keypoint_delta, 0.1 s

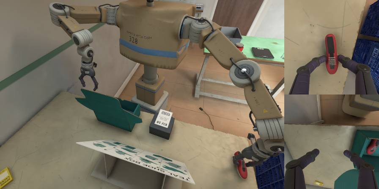R -358 568 653, -19 97 -11, 92 14 -37, 61, tips 0 -39 146, 0 38 147. L 448 697 223, 0 100 -1, 98 0 -19, 24, tips 0 22 145, 0 -19 146. Base. Camera 735, -2 70 71, 100 3 0

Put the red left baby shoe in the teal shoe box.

R500500500t500500500i500500500 L502461512480498481510498476t500490496i500515495 B500500500
